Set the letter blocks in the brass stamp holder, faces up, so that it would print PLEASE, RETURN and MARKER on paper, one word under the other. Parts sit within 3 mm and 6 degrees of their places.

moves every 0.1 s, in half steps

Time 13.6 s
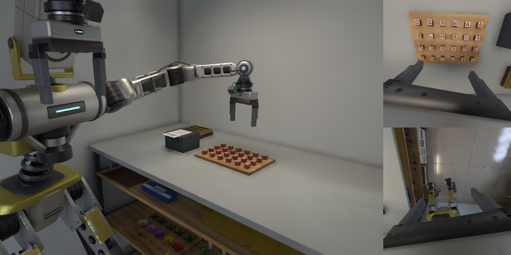C514 R445518371500600500456500410110e387478331 L550563509500600500444500583110e481516528

L506500487500476500460
L513500481500460500460
L515500476498446501460
L517500469498434501466
L521502466500426500500
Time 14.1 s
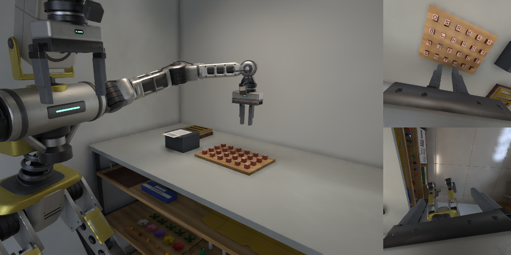C514 R445518371500600500456500410110e387478331 L553563505500600500420500560024e484514523

L523518466500424500500
L523536466500422500500
L523546466500422500500
L522546464500422500500
L523546466499422498500
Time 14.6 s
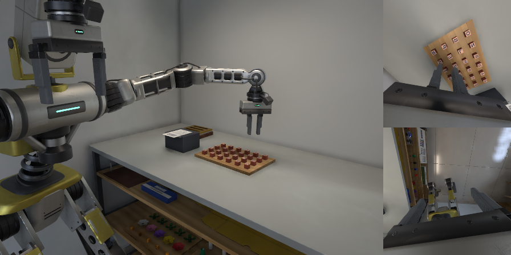C514 R445518371500600500456500410110e387478331 L559572495499600500401499486024e490516514

L521546466499422498500
L520546471500430500500
L517546474500442500500
L513542481500458500500
L507534489499474498500
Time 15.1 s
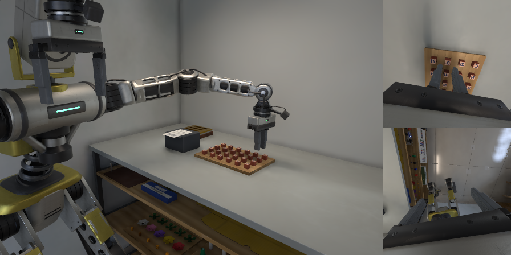C514 R445518371500600500456500410110e387478331 L564584487500600500424500434024e495521506

L504524494499486498500
L501516497500494500500
L501510497
L499506498
hold
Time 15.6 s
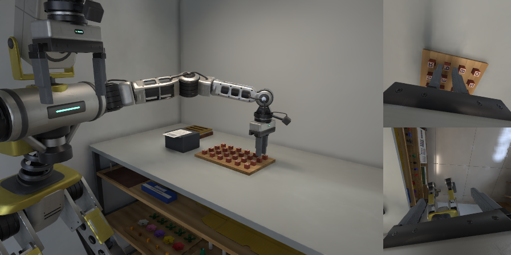C514 R445518371500600500456500410110e387478331 L565588486500600500429500429024e496523505

hold
hold
L501512502
L501524502500498500500
L500528500
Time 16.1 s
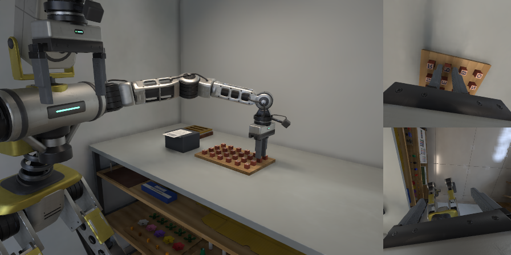C514 R445518371500600500456500410110e387478331 L565592486500600500430500429024e496525505

L499522498
L500512500
L500504500
hold
hold
L500500500500500500476
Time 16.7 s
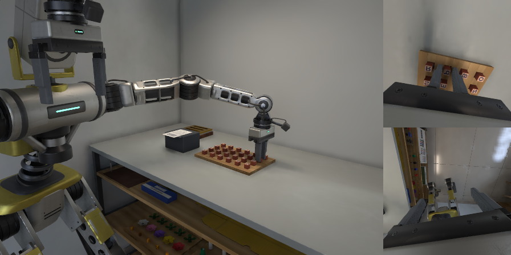C514 R445518371500600500456500410110e387478331 L565594486500600500430500429023e496526505

hold
hold
hold
L500496500
L500478500
L501458502
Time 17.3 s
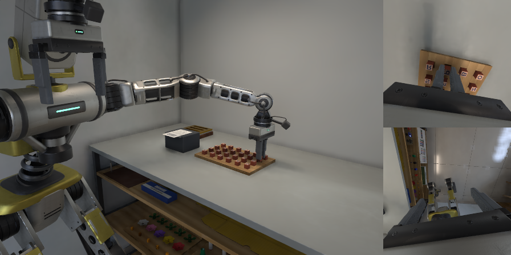C514 R445518371500600500456500410110e387478331 L565591486500600500430500429015e496525505

L495450512500490500500
L488454527500476500500
L479464547500460500500
L472474564500444500500
L464486583501430502500
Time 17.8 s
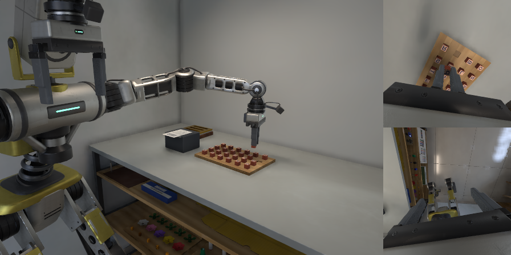C514 R445518371500600500456500410110e387478331 L560581498500600500458500409015e491520514

L459494595501420502500
L456498598500414500500
L456500598500414500500e449522569
L456500598500414500500e449530563
L456500598500414500500
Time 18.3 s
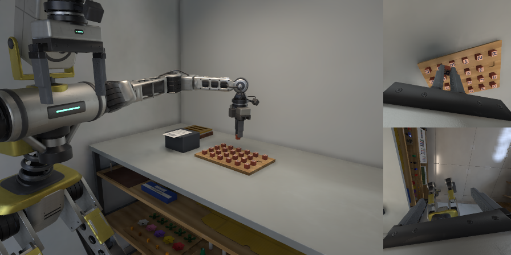C514 R445518371500600500456500410110e387478331 L548581524501600500534500406015e478524533

L456500598500414500500
L458500597501414502500
L458502597501412502500
L458502597500414500500
L456500598500414500500
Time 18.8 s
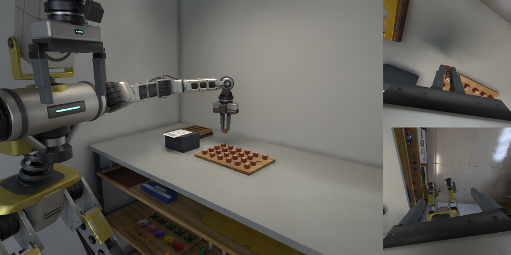C514 R445518371500600500456500410110e387478331 L537581550500600500591499459015e466530543

L456500598500414500500
L458500597500414500500
L456500598501414502500
L456500598501414502500
L458502597501416502500
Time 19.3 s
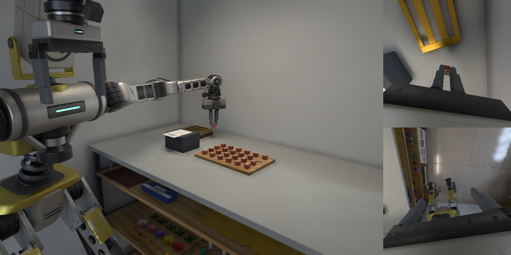C514 R445518371500600500456500410110e387478331 L525581576500600499593500537015e460534547

L464502585502426499500
L472500570502440499500
L478500551503458501500
L487502531503472501500
L495506516502486499500
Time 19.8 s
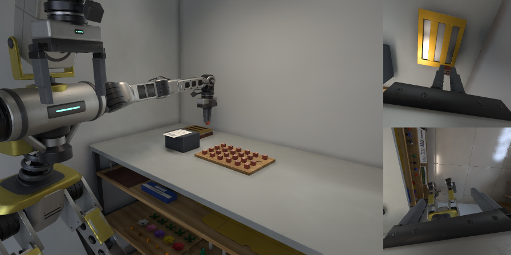C514 R445518371500600500456500410110e387478331 L519581591500600500568500573015e463532545

L498510507500494500500
L501510502
L502506499
L500504500
hold
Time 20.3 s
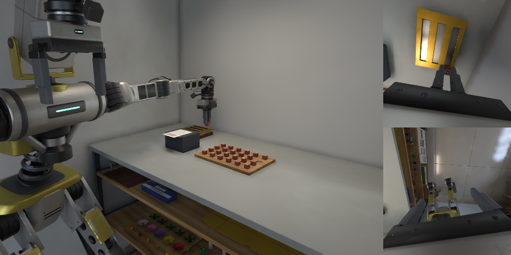C514 R445518371500600500456500410110e387478331 L519583591500600500567500574015e464532545

L500502500
hold
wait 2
L495502504
L490506509502500499500
L492512509
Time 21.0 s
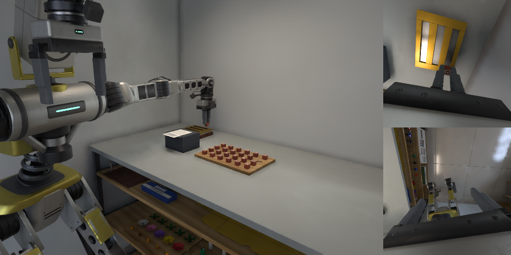C514 R445518371500600500456500410110e387478331 L518584592500600501567500574015e463532545

L497514503
L498516501
L500518500
L502516499
L505510496
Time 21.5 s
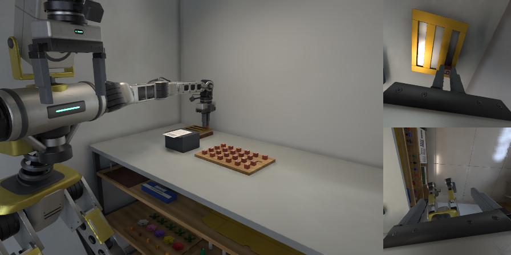C514 R445518371500600500456500410110e387478331 L517588593500600501567499574015e462533546

L503508497
L502506499
L502504499
hold
hold
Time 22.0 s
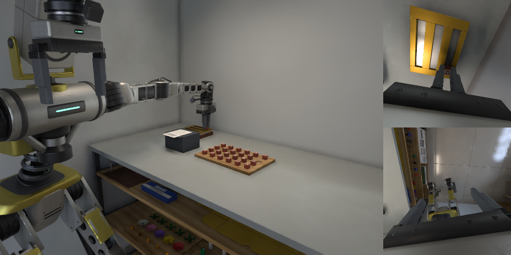C514 R445518371500600500456500410110e387478331 L518589592500600501567499574015e463533545

L501500497500500500510
hold
L498498501
L499482503
L499468498
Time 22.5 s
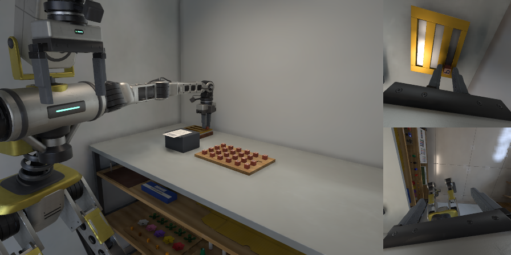C514 R445518371500600500456500410110e387478331 L518588592500600501567499574025e462533545

L505468484500508500500
L509478468500514500500
L517488442500526500500
L523496419498536501500
L528500399498544501500
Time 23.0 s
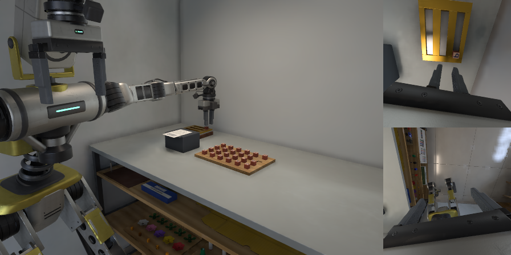C514 R445518371500600500456500410110e387478331 L521583581500600501579499561025e457535548

L534500384500550500500
L536500375500554500500
L537500373498556501500
L537502373498556501500
L538502375498554501500
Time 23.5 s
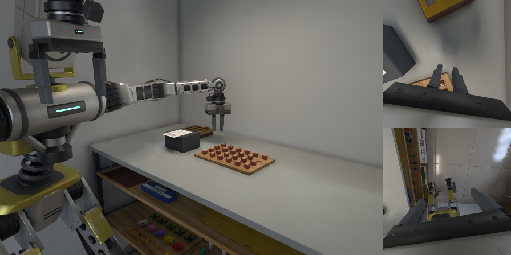C514 R445518371500600500456500410110e387478331 L529583552501600501598499521025e458534548

L538500375498554501500
L536500375498554501500
L536500375498554501500
L536500377498554501500e559472456
L536500375500554500500e559470450
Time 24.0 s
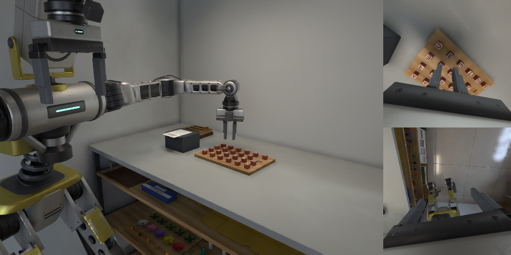C514 R445518371500600500456500410110e387478331 L540583515500600500594500467025e472529539

L535500380500554500500e560474443
L531506394498548501500e555484443
L526514410498538501500e544488448
L519518435499528498500
L513520456499520498500
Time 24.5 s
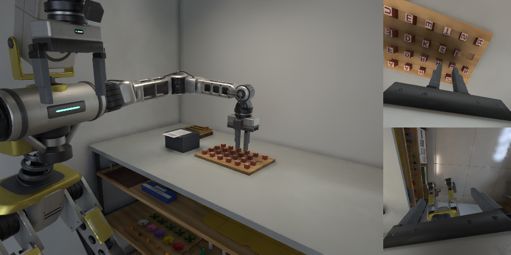C514 R445518371500600500456500410110e387478331 L547585489500600500574500433025e485524525

L507516477
L505514488500504500500
L503508495
L500506500
hold
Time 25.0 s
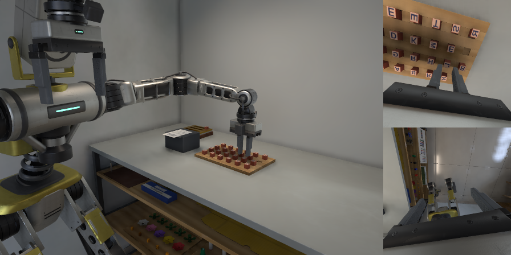C514 R445518371500600500456500410110e387478331 L549588486500600500571500429025e487525523

hold
hold
L500512500
L498524501
L499528503
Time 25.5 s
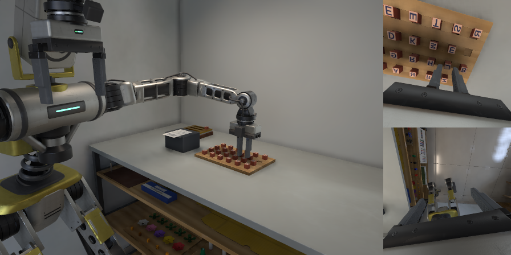C514 R445518371500600500456500410110e387478331 L548591486500600500571500429025e487526523

L501522502
L500512500
hold
L500500500
hold
L500500500500500500475
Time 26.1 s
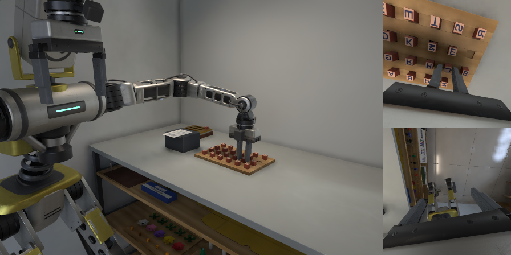C514 R445518371500600500456500410110e387478331 L548594486500600500571500429025e487527523

hold
hold
hold
L500496500
L500478500
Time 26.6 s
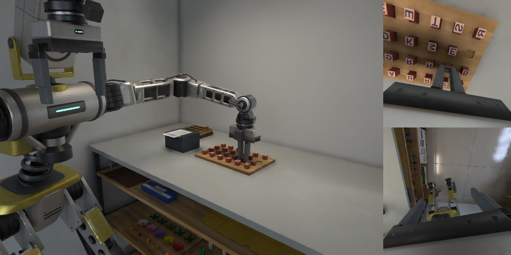C514 R445518371500600500456500410110e387478331 L548594486500600500571500429015e487527523

L499460503
L496450514500504500500
L491454530500512500500
L484464554500522500500
L476474575500530500500
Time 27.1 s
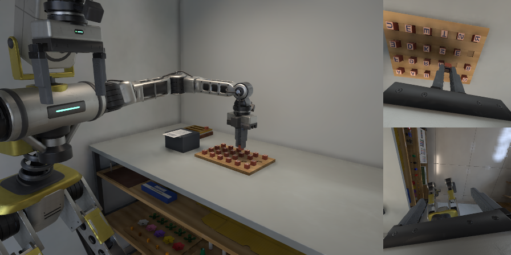C514 R445518371500600500456500410110e387478331 L546582495501600500562500422015e483525528

L470484596500538500500
L467492607501542502500
L465498614501544502500
L465502614500546500500
L463502615500546500500
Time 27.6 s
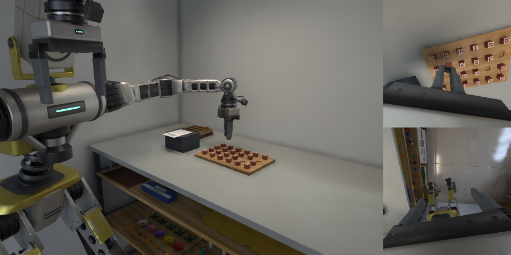C514 R445518371500600500456500410110e387478331 L538581521500600500531500405015e468530542

L463500613500546500500
L464500612503546501500
L465500614503546501500
L465500614500546500500
L463500615500546500500e470520510
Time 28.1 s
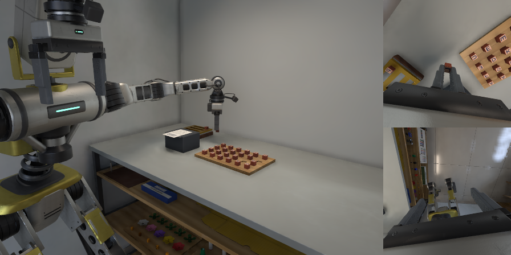C514 R445518371500600500456500410110e387478331 L528581551500600499489499401015e456535548

L463500615502548499500
L465502614502548499500
L465502614503546501500
L466500612502546499500
L470498598502540499500
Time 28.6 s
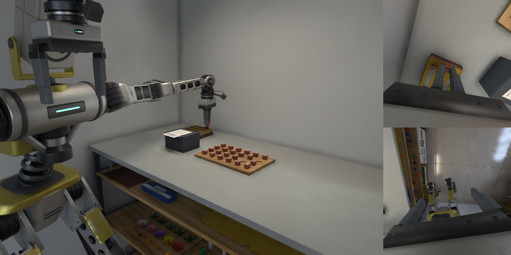C514 R445518371500600500456500410110e387478331 L517581584500600499446499416015e455536549

L476500581502534499500
L485500557502524499500
L491502538503516501500
L498506520503508501500
L501508508502504499500
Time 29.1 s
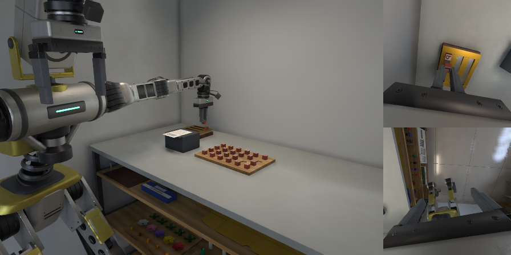C514 R445518371500600500456500410110e387478331 L514582595500600500433500425015e462532546

L501508502
L500508500
L502506499
hold
hold
hold
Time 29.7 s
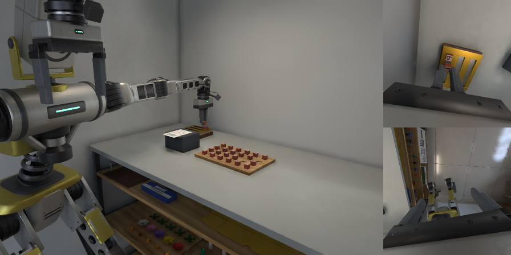C514 R445518371500600500456500410110e387478331 L514583596500600500433500426015e461532546

L502510499
L502520499499500503500
L502522499
L502518499
L502514499
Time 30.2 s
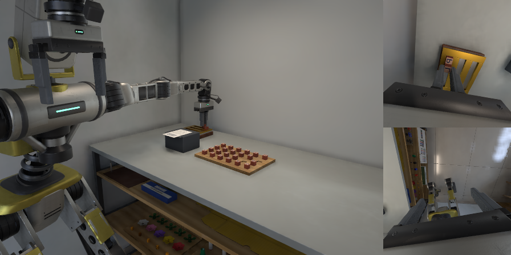C514 R445518371500600500456500410110e387478331 L514587595499600500433499426015e464532545

L503510497
L503508497
L502508499
L502504499
hold
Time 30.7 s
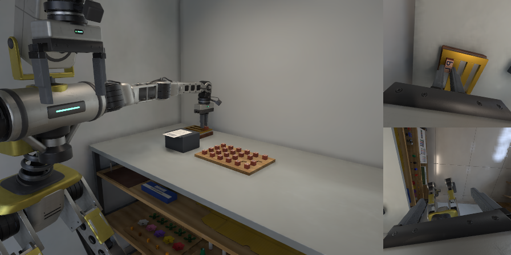C514 R445518371500600500456500410110e387478331 L515590595499600500433499426015e464533544

hold
L501500497500500500510
hold
hold
hold
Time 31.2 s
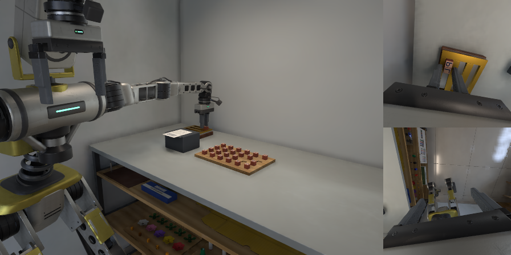C514 R445518371500600500456500410110e387478331 L515589595499600500433499426025e464533545

L499498503
L499482503
L501466497
L505468484500492500500
L512478467500482500500
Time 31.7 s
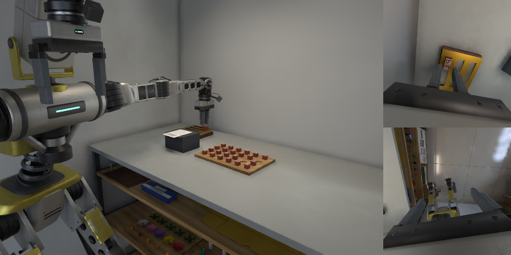C514 R445518371500600500456500410110e387478331 L515584594499600500435499424025e463532545

L524490444500468500500
L536496421502456499500
L543500398500444500500
L549500384500436500500
L551500377500432500500
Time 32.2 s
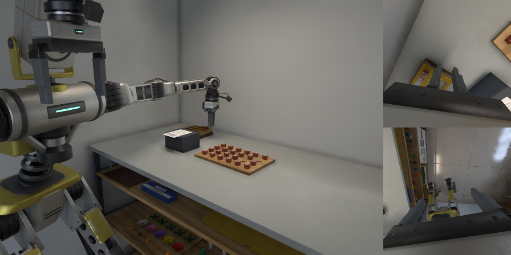C514 R445518371500600500456500410110e387478331 L525583572499600501472501404025e457534548

L552500374497432499500
L553500376497432499500
L553500376498430501500
L553500376500430500500
Re502500499 L552502380500432500500e555474461
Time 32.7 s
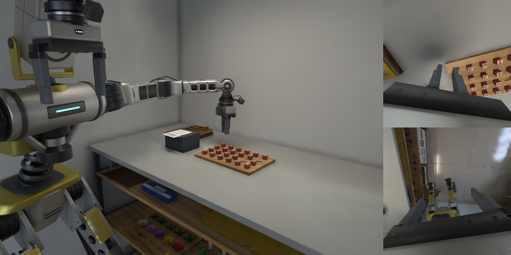C514 R445518371500600500456500410110e387478331 L539583539500600501534501406025e467531543

L546508393499440498500
L539510412499448498500
L527520435498462501500
L520520456498476501500
L510516478499486498500
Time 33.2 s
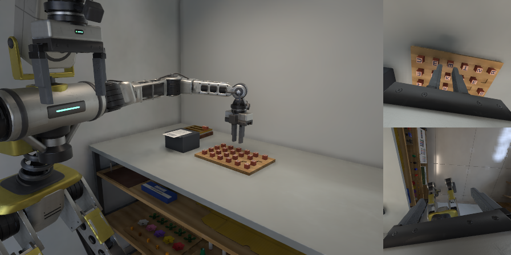C514 R445518371500600500456500410110e388478331 L548587517499600500569500427025e478527534

L505512490
L501508497500498500500
L500506500
hold
hold
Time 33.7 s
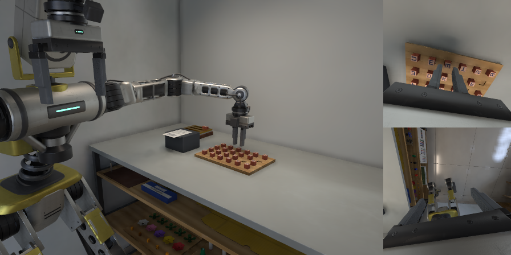C514 R445518371500600500456500410110e388478331 L548589516500600500571500429025e479527533

L500500500
hold
L500502500
L500512500
L499522498
L499526498
L500522500
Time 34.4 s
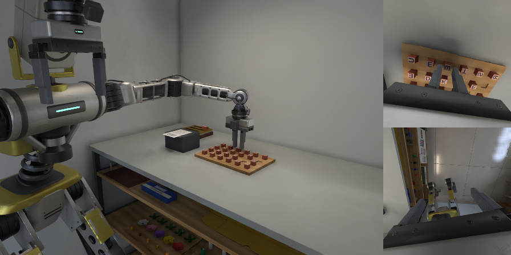C514 R445518371500600500456500410110e388478331 L548592516500600500571500429025e479528533

L500512500
hold
hold
hold
L500500500500498500475
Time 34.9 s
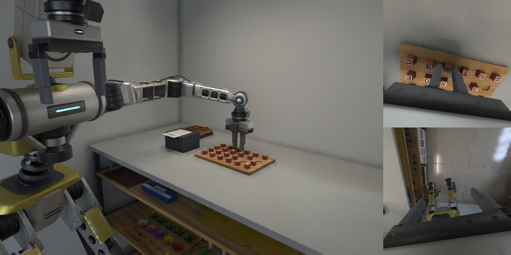C514 R445518371500600500456500410110e388478331 L548594516500600500571500429022e479529533

hold
L500500500500500500500
hold
L500490500
L500468500
L498452507500504500500
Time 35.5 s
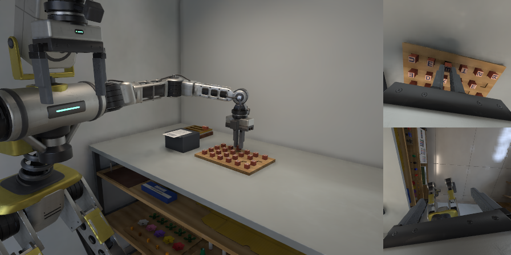C514 R445518371500600500456500410110e388478331 L548591516500600500571500430015e479528533

L492450521500512500500
L482460542500522500500
L471468562500532500500
L462478584500542500500
L454490599500552500500
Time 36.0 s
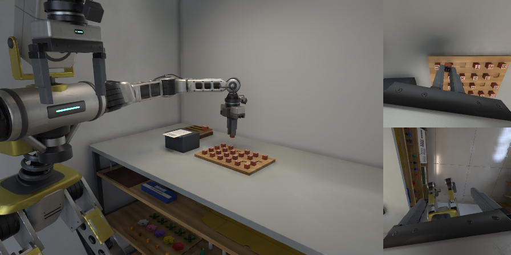C514 R445518371500600500456500410110e388478331 L541581531500600500548500412015e471529540

L451498608500558500500
L449500611501560502500
L449500611501560502500
L449500611502558499500
L450500613502558499500
